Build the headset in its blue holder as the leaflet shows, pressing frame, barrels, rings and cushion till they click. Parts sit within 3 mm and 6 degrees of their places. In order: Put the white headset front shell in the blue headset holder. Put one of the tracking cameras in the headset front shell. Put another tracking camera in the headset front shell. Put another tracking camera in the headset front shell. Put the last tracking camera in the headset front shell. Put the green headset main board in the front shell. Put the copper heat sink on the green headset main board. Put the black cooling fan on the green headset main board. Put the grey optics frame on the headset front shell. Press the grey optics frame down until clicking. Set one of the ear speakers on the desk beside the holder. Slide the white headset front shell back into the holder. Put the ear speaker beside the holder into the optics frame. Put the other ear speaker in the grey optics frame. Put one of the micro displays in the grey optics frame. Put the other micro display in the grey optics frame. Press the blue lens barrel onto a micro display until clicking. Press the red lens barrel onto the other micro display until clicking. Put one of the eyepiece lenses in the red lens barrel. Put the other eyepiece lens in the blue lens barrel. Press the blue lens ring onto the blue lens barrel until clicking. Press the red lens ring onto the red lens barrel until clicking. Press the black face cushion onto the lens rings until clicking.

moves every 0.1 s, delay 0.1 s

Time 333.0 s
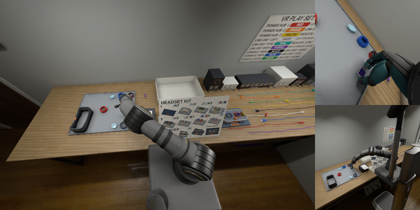C554 R441680380500600500480500598035t512515604i518563605m503563605e481589298 E495555

hold
R501502500
hold
hold
hold
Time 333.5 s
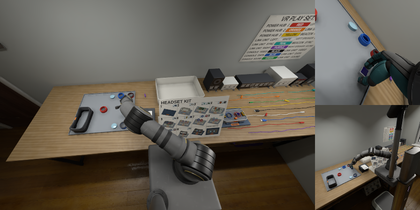C554 R441682380500600500480500598036t512515604i517564605m503563605e481590299 E495555

Rt501505500i500495500m500495500
hold
Rt500505500i500495500m500495500
Rt500504500i500495500m500495500
Rt500503500i500495500m500495500
Rt500503500i500495500m500495500
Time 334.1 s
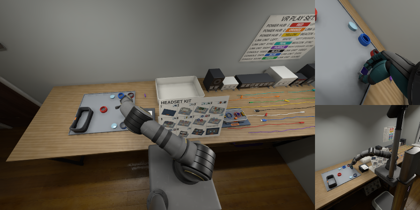C554 R441682380500600500480500598023t513521604i517557605m503557605e481590299 E495555

Rt500499500i500498500m500499500
Rt500505499i500496499m501499499
Rt501512497i500493498m501497498
Rt501516496i500491497m500495498
hold
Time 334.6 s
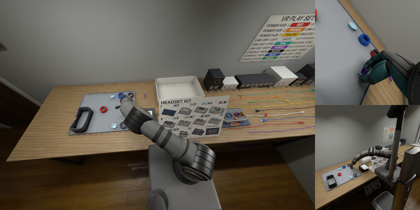C554 R441682380500600500480500598020t513522604i518554605m504555605e481590299 E495555

Ri500490497m500494498
hold
Rt502515496
Ri499491497
hold
